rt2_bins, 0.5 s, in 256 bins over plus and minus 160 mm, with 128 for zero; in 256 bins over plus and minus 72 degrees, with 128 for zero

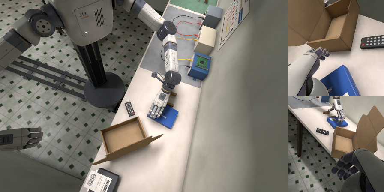R 415 -518 1060, -22 16 -96, 57 82 0, 34, tips 15 23 124, 21 71 126, 4 72 125, -13 72 122, -28 74 109. L 628 54 878, -1 -1 -100, -34 94 0, 96, tips 15 36 106, 21 -130 107, 4 -130 108, -13 -131 104, -31 -125 83. Base. Camera 779 -294 1720, -26 36 -90, 66 74 10

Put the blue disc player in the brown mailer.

0 128 128 128 128 128 128 165 128 128 128 128 128 128 128 128 128 128 128 128 128 128 128 129 129 94 124 141 128 0 128 128 128 128 128 128 128 128 128 128 128 128 128 128 128 128 128 128
